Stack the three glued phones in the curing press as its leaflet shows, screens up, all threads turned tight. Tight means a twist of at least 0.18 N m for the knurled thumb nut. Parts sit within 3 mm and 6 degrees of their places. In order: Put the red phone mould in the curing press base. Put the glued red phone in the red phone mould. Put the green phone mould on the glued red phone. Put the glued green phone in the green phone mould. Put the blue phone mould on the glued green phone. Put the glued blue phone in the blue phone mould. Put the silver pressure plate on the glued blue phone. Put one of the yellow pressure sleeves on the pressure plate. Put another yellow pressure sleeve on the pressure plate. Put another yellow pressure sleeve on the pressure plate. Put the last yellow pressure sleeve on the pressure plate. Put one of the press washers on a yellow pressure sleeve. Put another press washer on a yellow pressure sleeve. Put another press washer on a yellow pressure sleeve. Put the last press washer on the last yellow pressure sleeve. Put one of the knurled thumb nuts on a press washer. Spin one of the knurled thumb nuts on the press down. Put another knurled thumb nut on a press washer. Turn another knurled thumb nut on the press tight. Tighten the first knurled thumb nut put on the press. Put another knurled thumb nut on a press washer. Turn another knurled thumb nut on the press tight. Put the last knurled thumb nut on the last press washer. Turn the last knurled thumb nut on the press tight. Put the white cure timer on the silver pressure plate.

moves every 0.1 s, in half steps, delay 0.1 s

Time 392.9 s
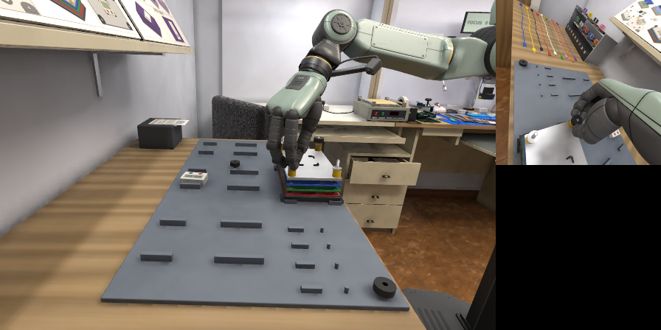C521 R525548381500600499430500429014t513539648i531571649m508574650r486552568e629496408

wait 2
Rt513523493i498491497m499488495
R500498500t504508498i499497499m500496498
Rt500499500i500501500m500501500
R500500500
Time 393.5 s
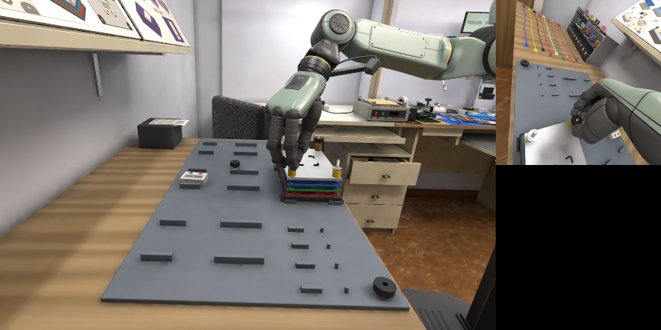C521 R525548381500600499430500429015t513539648i531571650m508574650r486552568e629496408

Rt501500500i500501500
R500500500t501500500m500500499
Rt501498500i500503500m500503500
Rt503494500i499507500m500506500r500499503
Rt505495500i499507500m500505500r500499506
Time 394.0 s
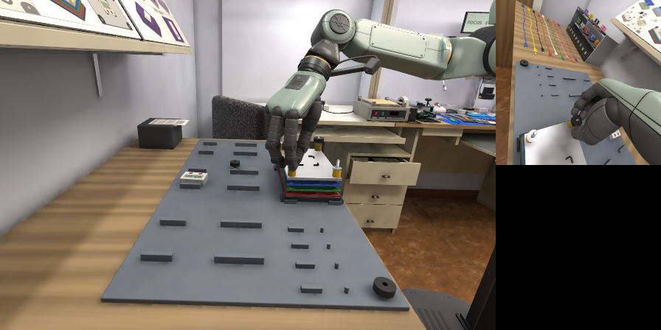C521 R525548381500600499429500429022t513536649i531575650m508577650r486552568e629496408

Rt505498500i500503500m500501500r500499506
Rr500499506
Ri500499500r500498505
R500498500t501501500r500498504
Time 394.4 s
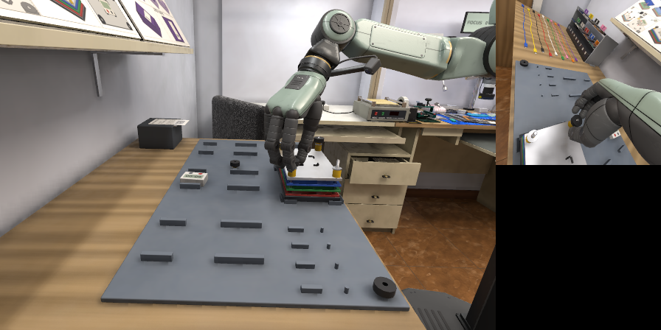C521 R525548381500600499429500429029t519532649i531580650m508580650r487550576e629496408

R501484501r500499503
R504466507500498500500
R515456525500492500500
R524458544501486499500t500498500i500502500m500502499
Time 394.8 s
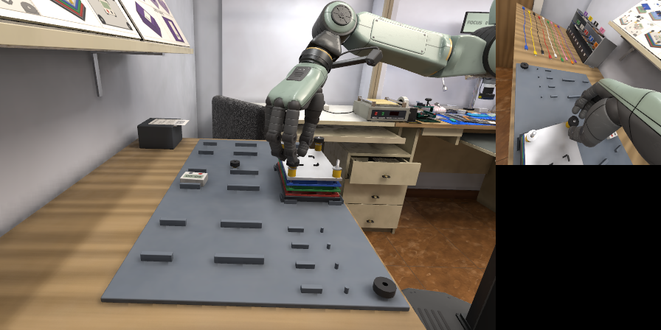C521 R526543382500600499430500428028t519533649i531579650m508580650r487548580e629496408

R536470567501480499500t500495500i500504500m500504499
R544482582500474500500t500496500i500504500m500504500
R550494590500470500500
R548502592501470499500
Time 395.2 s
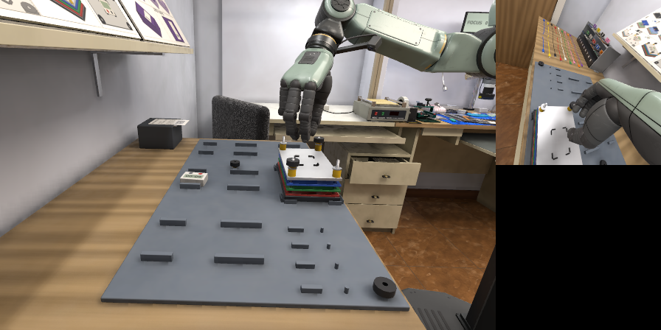C521 R534537398499600500443499418035t519529649i531583650m508584650r487549580e631497411

R548514589503472497500
R545522583501474499500
R536528570501478499500
R529534551501484499500
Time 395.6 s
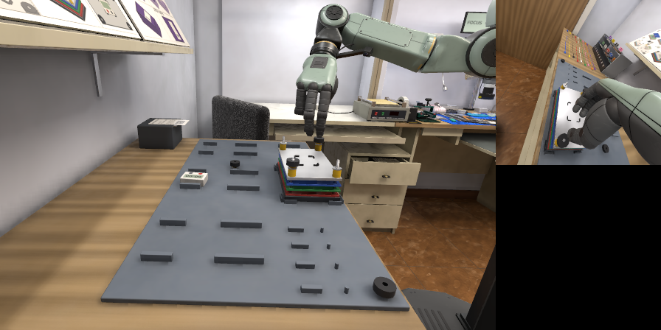C521 R545540417499600500461499408036t519529649i531584650m508584650r487549580e631497415

R517538529501490499500
R505534510
R500520503
R500506500501500499500
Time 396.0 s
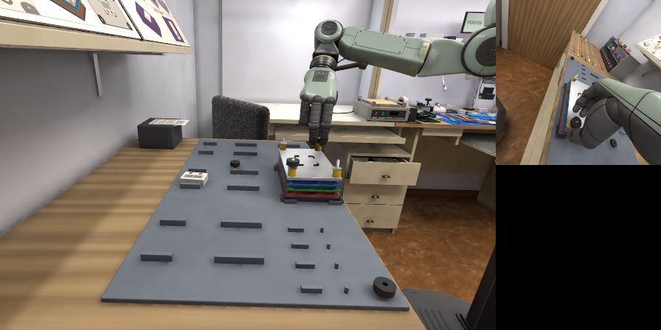C521 R547548422500600500467500406036t519529649i531584650m508584650r487549580e631496417

hold
R500500500
Rt500502500i500499500m500498500
R500500503t500506500i500496500m500495500
R499498507t500509500i500492500m500492500
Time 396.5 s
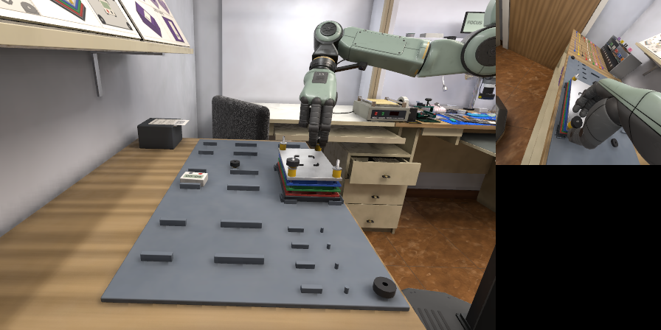C521 R547548422500600501467501406035t519529649i531583650m508584650r487549580e631496417

Rt500511500i500490500m500490500
R500502503t500506500m500496500
R500502500t501507498i499498499m500497498r500500499
R500500500t503521492i498492496m499492495r500500497
